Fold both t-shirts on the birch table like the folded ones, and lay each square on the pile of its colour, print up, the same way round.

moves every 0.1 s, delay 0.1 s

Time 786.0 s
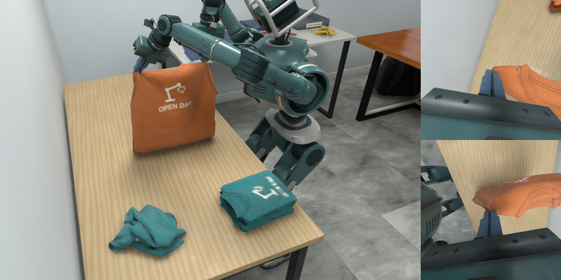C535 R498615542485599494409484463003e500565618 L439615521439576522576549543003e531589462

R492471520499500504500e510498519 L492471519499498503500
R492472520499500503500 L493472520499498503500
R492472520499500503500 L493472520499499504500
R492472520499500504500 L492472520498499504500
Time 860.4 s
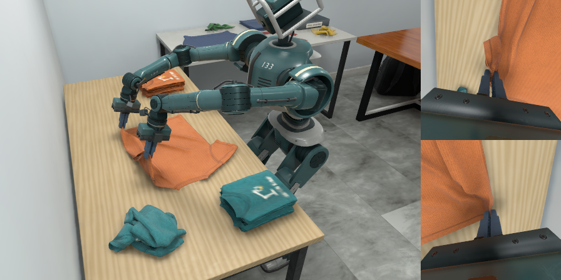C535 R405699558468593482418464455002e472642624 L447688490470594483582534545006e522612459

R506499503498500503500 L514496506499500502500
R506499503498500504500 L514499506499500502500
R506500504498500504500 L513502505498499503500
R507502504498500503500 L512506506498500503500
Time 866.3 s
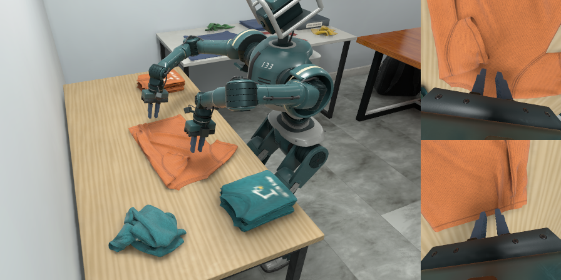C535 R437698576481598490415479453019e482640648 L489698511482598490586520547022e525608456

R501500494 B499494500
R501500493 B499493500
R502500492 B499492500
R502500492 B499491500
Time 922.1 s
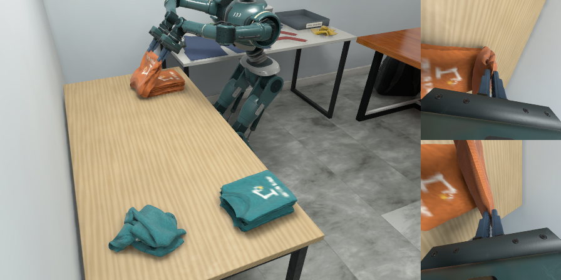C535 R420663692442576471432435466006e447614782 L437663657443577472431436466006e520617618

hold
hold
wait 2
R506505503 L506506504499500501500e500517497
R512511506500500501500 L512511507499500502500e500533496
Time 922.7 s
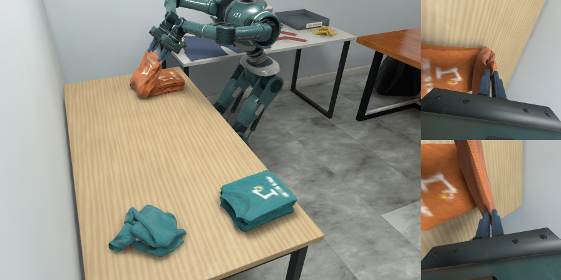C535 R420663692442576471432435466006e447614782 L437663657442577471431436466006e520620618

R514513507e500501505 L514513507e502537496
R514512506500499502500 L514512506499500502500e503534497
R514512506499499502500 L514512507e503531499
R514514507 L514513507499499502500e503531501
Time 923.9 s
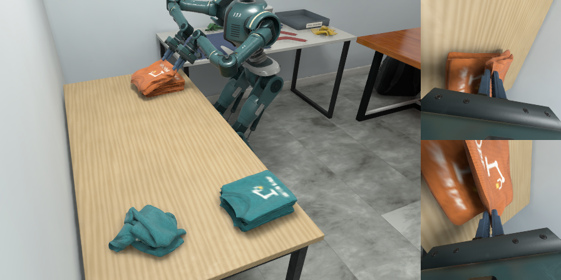C535 R438680701438572469435431468006e446622785 L456680667438572469435431468006e526657619

R514513507500500502500 L514513506e508520505
R513513506 L513513507499500501500e507519505
R508508504 L507507504e504510504
L502502501
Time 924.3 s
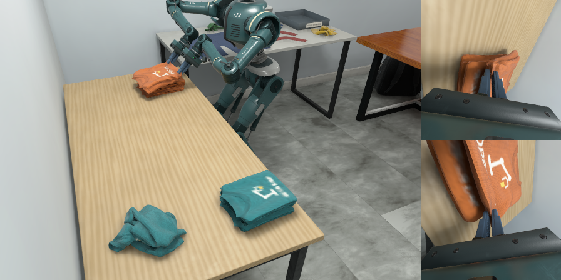C535 R444686704437571469437430468006e446625784 L462686670436570468437429469006e529664621

R500500500
hold
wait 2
R502502501 L503503502
R504504503499500500500 L505505503
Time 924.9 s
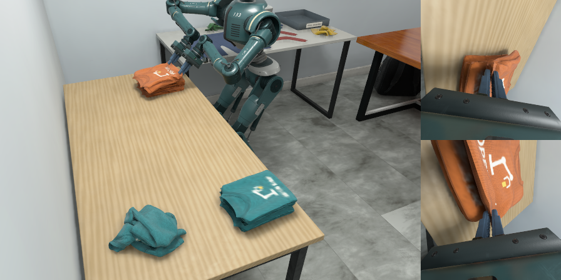C535 R444686704437571469436430468006e446625784 L462686670436570468437429469006e529665621

R505506504 L505505503e503508503
R505506504 L505505503e503509503
R505505504500500501500 L505506504501500500500e503508503
R505505503 L505505503e503507503
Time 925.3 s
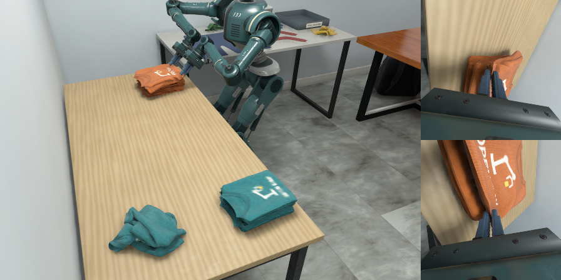C535 R446688705437571468436430469006e446627785 L464688671436570468437429469006e530667622

R503503502 L503503502
hold
hold
R500500500
R501500500500500499518 L501500500500500499518
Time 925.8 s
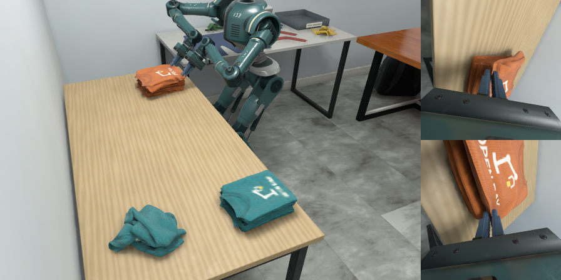C535 R448690706437570468437429469006e446628785 L465690672436570469437429468006e531669623

R505500502501500497500 L505500502499502496500
R509499505503499495500 L509499504499504493500
R511498506503499495500 L511497505499504492500
R512497506503500495500 L512496505499504493500
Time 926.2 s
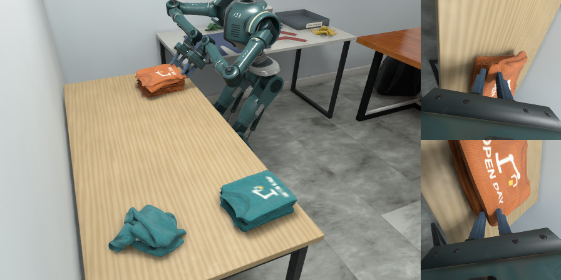C535 R450689707440574469434432467024e446627786 L467690673440574470432433471024e530669623

R512496506503500494500 L512495506499505493500
R511494505503500494500 L511495505500505493500
R507492504503501495500 L507492503500504493500
R503489502503500495500 L503488502500504493500
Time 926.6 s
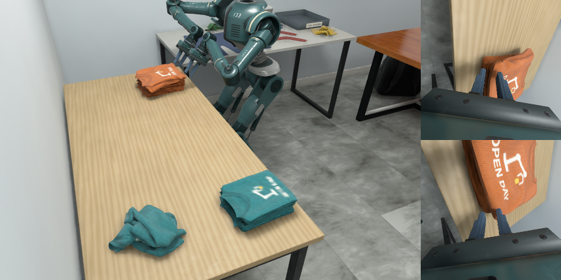C535 R455687710447581473428441464024e446624787 L473687675447581474422441477024e528667624

R501487501503500494500 L501487501500504493500e492488498
R502487501502500494500 L502488501501505493500e493485497
R502487501502500494500 L502487501501505493500e493483496
R502487501503500494500 L502487501500504493500e492483496
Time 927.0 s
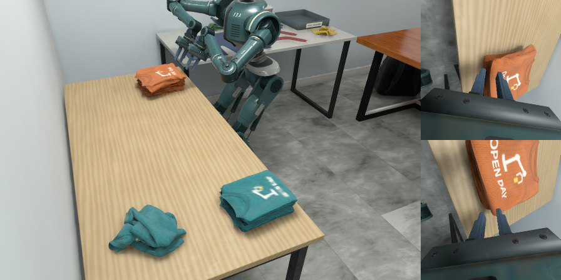C535 R456682711453585476424447462024e447621788 L473682676453585477416449482024e525663623

R502487501503500495500 L502487501500504493500e492483497
R502487501503500495500 L502487501500505493500e493484498
R502487500503500494500 L502487501500505494500e494484498
R502488501503500494500 L501488501501504494500e495485498
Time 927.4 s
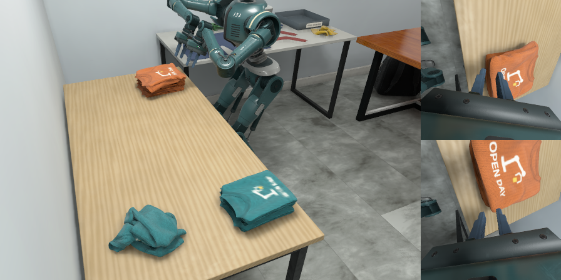C535 R457676711461590480419457459024e448616789 L475676676462590481409459489024e521653622

R501493500 L501493500501502496500e497491499
R500498500 L500498500500501499500
L500500500
hold
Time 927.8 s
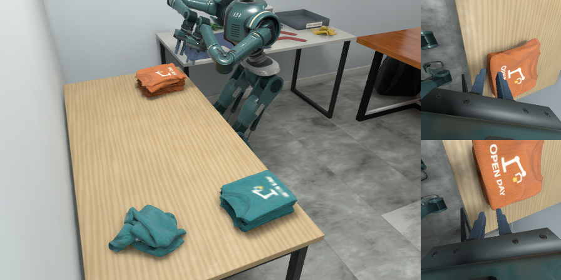C535 R458673711465592482418461459024e448615790 L475673676465592482407464492024e520651622

L498500498501500500506
L491500487504498499500e509490487
L483501476507496499500e516482479
L479500471508495499500e519481477
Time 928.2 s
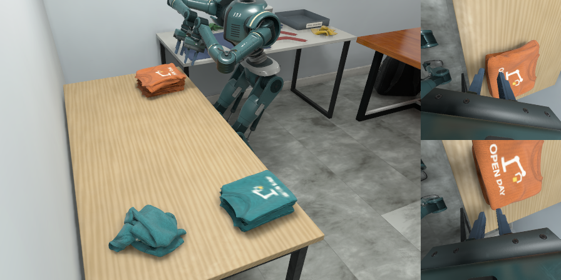C535 R458673711465592482418461459024e448615790 L471673671467593487407465487030e524647617

L478500471508495499500
L478499471509495499500
L478500471509495500500
L478501471508495500500
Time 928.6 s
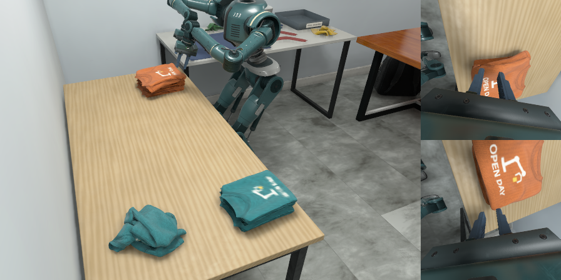C535 R458673711465592482418461459024e448615790 L462673660469595495408469477030e529645612

L478502472508496499500
L477505474509496498500
L477508476510496498500
L477512479511496497500
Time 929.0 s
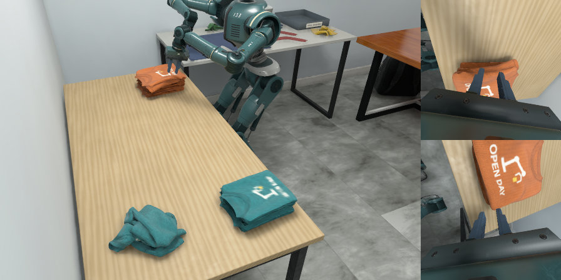C535 R458673711465592482418461459024e448615790 L451675646472596508409476466030e531646611

L476515481512497496500
L475517481513497496500
L476518482513497496500
L477519484513497495500
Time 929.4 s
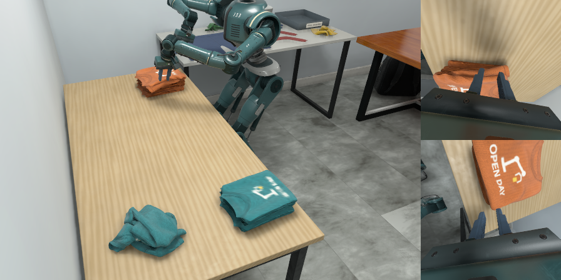C535 R458673711465592482418461459024e448615790 L442682639477594524410488459030e528648614

L479521487512497496500
L483525491509498498500
L487529495506499500500
L491532500504500501500
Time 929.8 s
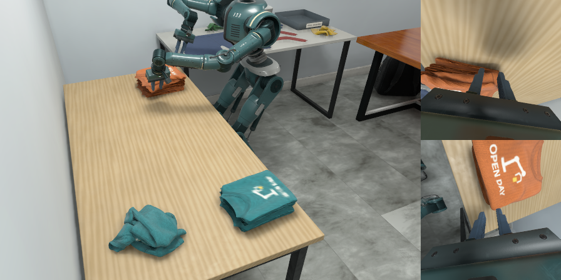C535 R458673711465592482418461459024e448615790 L434692633480590538411500455030e519648622

L494532502503500501500
L497520502
L499507501500499501500
hold
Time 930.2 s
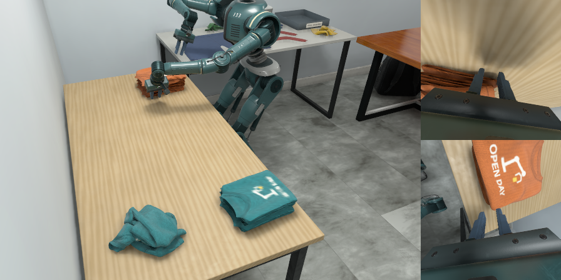C535 R458673711465592482418461459024e448615790 L431703634479588542411500455030e516652626

L500499500500500500500
hold
hold
L500500504
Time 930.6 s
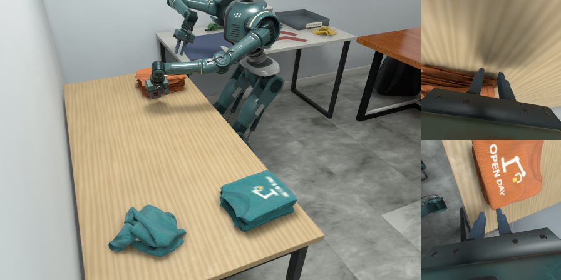C535 R458673711465592482418461459024e448615790 L431703634479588542411500455030e516652626

L500500509
L501500511
L501500510
L500499509499500500500
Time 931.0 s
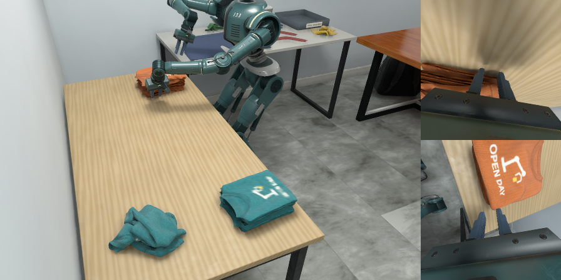C535 R458673711465592482418461459024e448615790 L431702638479588542411500455030e517654626

L499498509497500499500
L499495507495500497500
L498493506493501496500
L498493505492501496500
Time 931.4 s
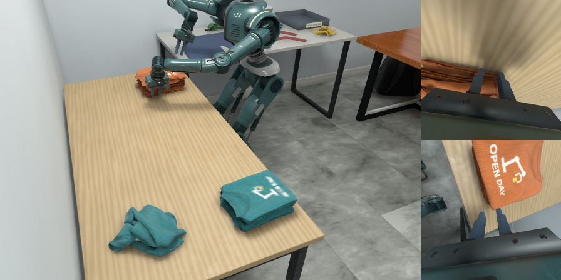C535 R458673711465592482418461459024e448615790 L431701642482592535411500455030e516652627

L498493504491500496500
L498494504491500496500
L498494505491500495500
L498495505490500495500
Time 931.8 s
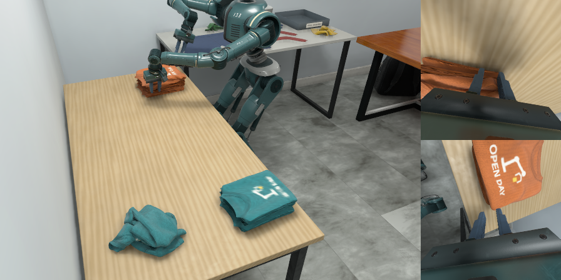C535 R458673711465592482418461459024e448615790 L430698644489597522411500455030e511648631

L498495505490500495500
L498494505490500495500
L498495505491500496500
L498497503495500498500
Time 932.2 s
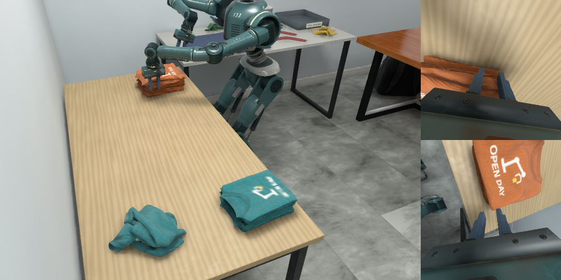C535 R458673711465592482418461459024e448615790 L429695646496600508411500455030e507643637

hold
hold
L500500500500500500500
L501500498
L505499489
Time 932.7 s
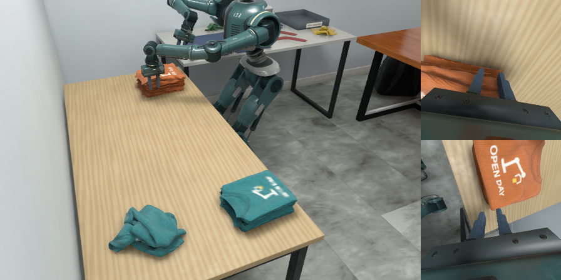C535 R458673711465592482418461459024e448615790 L429695646496600506411500455030e506643638

L511498479500502500500
L515492477499507502500
L516487480498511504500
L516484481498513505500
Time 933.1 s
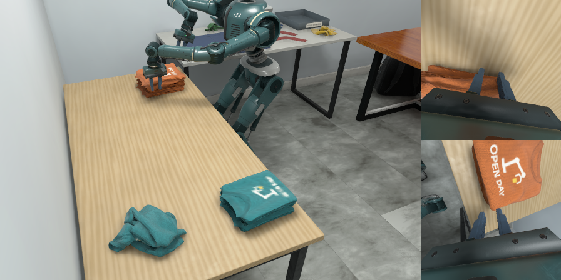C535 R457673711465592482418461459024e448615790 L434693638494600505408497461030e513643627

L516485482499513505500
L516484483498514505500
L516484486497514504500
L516482489496514502500
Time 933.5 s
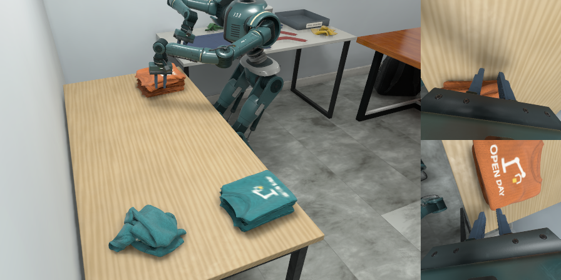C535 R458673711465592482418461459024e448615790 L441686630487599504402488482030e523642616

L517482491496515501500
L517482492495515500500
L516482492495515500500
L516482493495515501500
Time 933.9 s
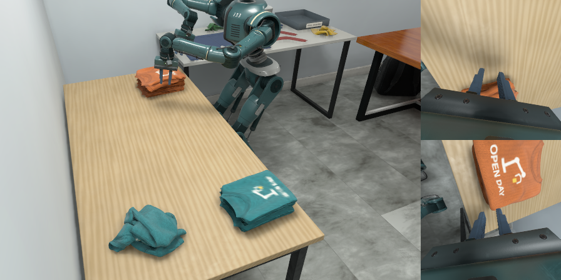C535 R458673711465592482418461459024e448615790 L448678626486599499401486505030e529639611

L516482493495515501500
L516482492495515500500
L515484493495514500500
L509490496497508500500
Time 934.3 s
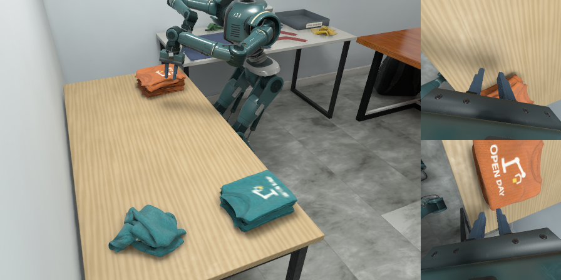C535 R458673711465592482418461459024e448615790 L455671623485599495404486526030e533636607

hold
hold
L500501500500500500500
hold
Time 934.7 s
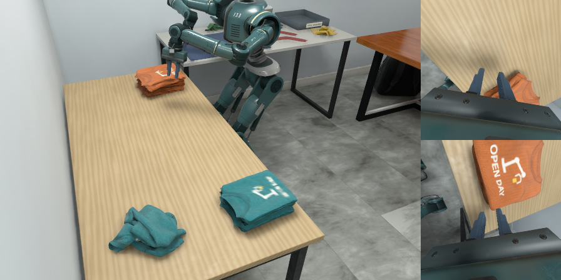C535 R457673711465592482418461459024e448615790 L457668622484599494407487533030e535635606

hold
B500501500
B501502500
B501504500
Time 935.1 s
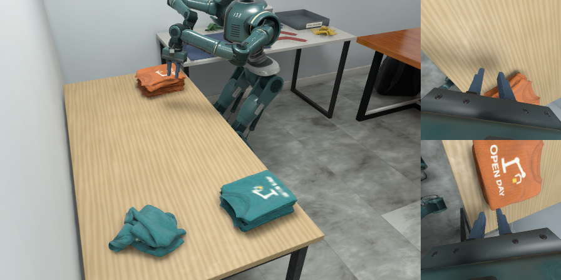C535 R458673711465592482418461459024e448615789 L457668622484598494407487533030e536635606

B502507499
B502509499
B503510499
B504511500
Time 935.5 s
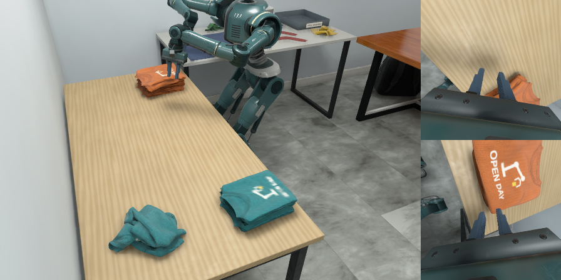C535 R458673708465592482418461459024e449615787 L458668619484599494407487533030e536635603

B504513499
B504515499
B505517499
B505519499
